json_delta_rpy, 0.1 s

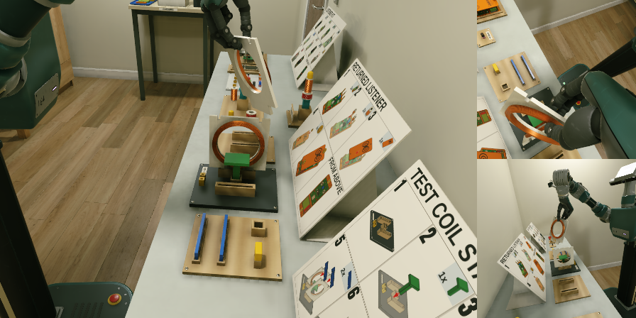R 524 -46 355, 44 -5 -90, -81 -45 -37, 9, tips 15 35 124, 23 59 126, 6 59 125, -10 42 56, -22 42 51. Base. Camera 460 -763 526, 8 85 -52, 100 -7 4

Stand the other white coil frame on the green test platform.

{"arm": {"position": {"x": -3.2, "y": -10.2, "z": -6.0}, "rotation": {"roll": -2.3, "pitch": 2.1, "yaw": 5.3}, "grip": 0.00}}
